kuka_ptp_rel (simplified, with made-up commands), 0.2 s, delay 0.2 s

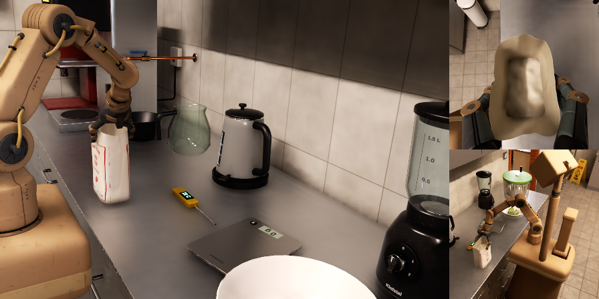R joints -28 25 102 33 52 -16, 336 279 1077, 0 57 -82, 100 -1 0, 70, tips 0 -42 122, 10 42 123, -10 42 123. Torso joints 536. Camera 25 -776 1416, 51 80 -32, 85 -52 5

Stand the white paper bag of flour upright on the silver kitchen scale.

PTP_REL {A1 4.08, A2 -2.36, A3 -0.04, A4 -2.69, A5 3.55, A6 -0.17}
GRIP(55.3)
